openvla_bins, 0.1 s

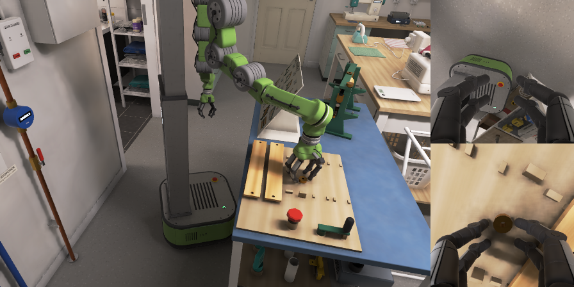R 311 115 1071, -4 83 56, -96 12 -24, 39, tips 18 -28 147, 18 27 147, -18 27 146, -18 -27 146. L -58 -190 1993, -4 92 38, 91 -12 40, 40, tips 18 28 147, 18 -27 147, -18 -27 147, -18 27 147. Base. Camera 1574, 3 -82 -56

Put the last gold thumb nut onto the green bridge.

128 128 128 128 128 128 65 129 133 128 128 123 128 128 124 128 128 132 128 128 128 128 128 128 128 81 128 128 128 128 128 128 128 128 128 128 128 128 128 128 128
